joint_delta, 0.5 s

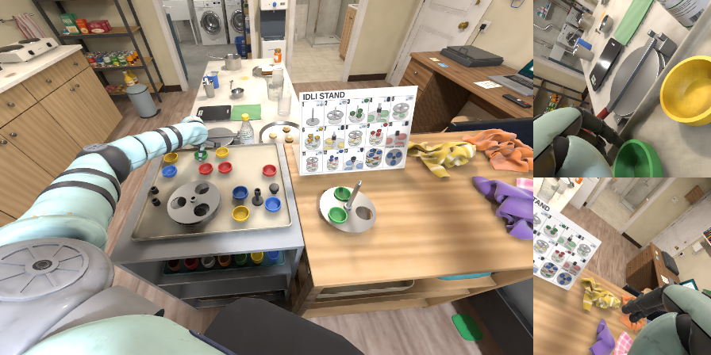R joints 15 138 13 92 156 -85 41, 393 -366 530, 0 0 -100, 100 0 0, 81, tips 13 -10 103, 18 89 104, 3 89 105. L joints 54 61 -62 57 63 -63 67, 582 534 31, -13 21 -97, -86 -51 1, 41, tips 13 -2 104, 13 -74 105, 5 -37 62. Torso joints 309. Base. Head 22 45. Camera 100 31 577, 61 26 -75, 37 -93 -2

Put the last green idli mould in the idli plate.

L499502500504500499502480t500491500i500511500m500500499 B500500500
